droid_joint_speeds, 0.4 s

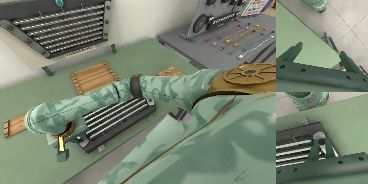R joints 59 6 -75 100 103 -132 142, 364 31 61, 0 0 -100, 17 99 0, 18. L joints 69 82 -75 137 111 -102 106, 312 328 132, 1 0 -100, -33 94 0, 110. Torso joints 366. Base. Head -44 53. Camera 109 -51 545, 44 -42 -80, -69 -72 0

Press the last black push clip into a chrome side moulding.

[-0.04, -0.01, 0.01, -0.03, -0.06, 0.01, -0.04, 1.00, 0.00, 0.00, 0.00, -0.01, 0.01, 0.00, -0.01, 0.00, -0.002, 0.000, 0.000, 0.000, 0.00, 0.00]
